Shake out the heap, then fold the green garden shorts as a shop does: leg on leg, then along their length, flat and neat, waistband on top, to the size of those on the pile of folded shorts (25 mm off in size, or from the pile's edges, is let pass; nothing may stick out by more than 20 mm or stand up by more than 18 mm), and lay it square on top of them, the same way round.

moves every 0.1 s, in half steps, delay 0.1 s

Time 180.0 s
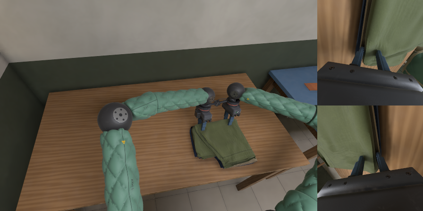C553 R612715385506595469479532592036e712652330 L571716376505595469521469407036e467623326

hold
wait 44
R498496501 L498496501
R497492512 L495490511
R495482521502500500500 L495480519
R493466527506500501500 L494466525506500500500
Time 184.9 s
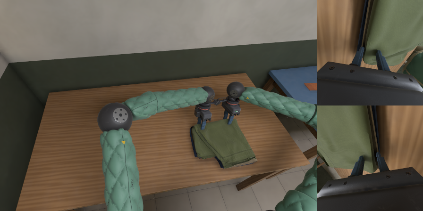C553 R612714388505595469479531593036e711651331 L570714378505595469521469407036e467623326

R494454523510500500500 L492454523510500500500e513486497
R496448516512500501500 L492448517510500500500e512478493
R498448510512500503500 L490450508510500502500
R499458506508502502500 L484460498508500502500
R499466504506502500500 L476468490508500500500
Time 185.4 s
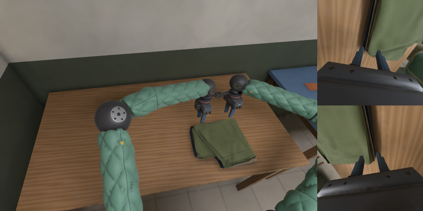C553 R611702393504597478479522595036e711649330 L567702382504597477521477405036e466615322

R498470501508500500500e498490501 L466472481508502500500e475480484
R498472500508500502500e500490498 L457472473508502502500e470474478
R500474498508500502500 L452472468508500502500e465478477
R502476500506500501500 L449476465508500502500e457482475
R502474500506500500500 L447480464508500502500e455484472
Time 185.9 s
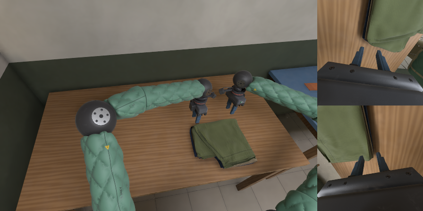C553 R611696393503599484479516596036e712647329 L557696376503599484521484403036e457608315

R502474500506500500500 L448484462508500502500e457486473
R502474500508500502500 L449488463508500502500e457486473
R500472498508502502500 L453492464506500500500e461488476
R502470499506502501500 L455494464506502501500e465492477
R500470498506502500500 L459496465506502501500e468496480
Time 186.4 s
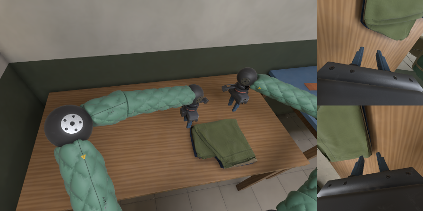C553 R612690394502599490480510597036e714646327 L544694367502600491521491403036e444600305

R501468496506502500500 L462498464504502501500e468498480
R501466494506502501500 L460498461504502501500e468496478
R502466492506502501500 L463500458506502501500e468496478
R504464491508502500500 L463498458506502501500e469496476
R502462490508502500500 L463500458504502501500e469498476
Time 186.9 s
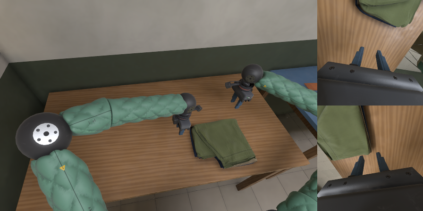C553 R613682393501600496481504598036e715645325 L534694357501600497519496402036e433597296

R502466490506502501500 L467502459504502501500e470500478
R502472492 L475502467504502501500e479502486
R501482494502500500500 L483500477e489504495
R501490496 Le495506503
L497498495
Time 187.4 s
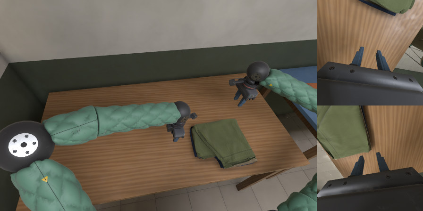C553 R614675392500600500482500598036e716645323 L527695349500600500517500401036e426595288

hold
hold
hold
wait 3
R500492490500500500540 L483488494500500500540
R505488479500500500540 L463478493500500500540
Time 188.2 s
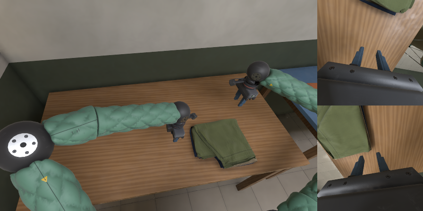C553 R614675392500600500482500598036e716644323 L527695349500600499517499401036e425595288

R508482467500500500540 L441470489502500499540e459504465
R512478462500500500540 L427464488502500499525e449504455
R513476458 L421458487500500500500e446506452
R513476456 L418458488e448510452
R514478458 L420460489e450512451
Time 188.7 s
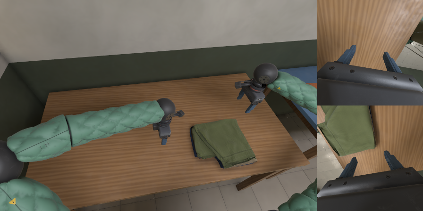C553 R617670381500600500482500598080e721648317 L507685346501600500517500401080e410595272

R514478458 L418460488e451512449
R513478458500502498500 L420460489e457512450
R513478458 L420460489e457514450
R513476458500500500500 L419460486e459516451
R513476458 L423460487e462514454
